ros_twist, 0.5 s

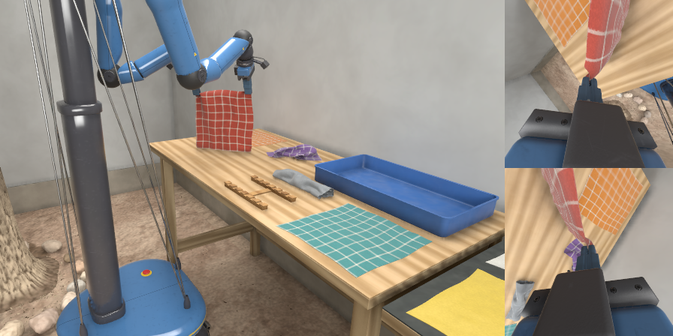R 548 29 280, 30 28 -91, 67 61 41, 1. L 384 194 266, 30 28 -91, -67 -62 -41, 2. Base. Camera -301 -1316 478, 52 79 -32, 84 -54 1

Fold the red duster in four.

right_twist: {linear: {x: 0.019, y: -0.060, z: 0.036}, angular: {x: 0.12, y: -0.12, z: -0.02}}
right_gripper: {position: 0.000}
left_twist: {linear: {x: 0.025, y: -0.040, z: 0.029}, angular: {x: 0.12, y: -0.12, z: -0.02}}
left_gripper: {position: 0.005}
cmd_vel: {linear: {x: 0.000, y: 0.000}, angular: {z: 0.000}}
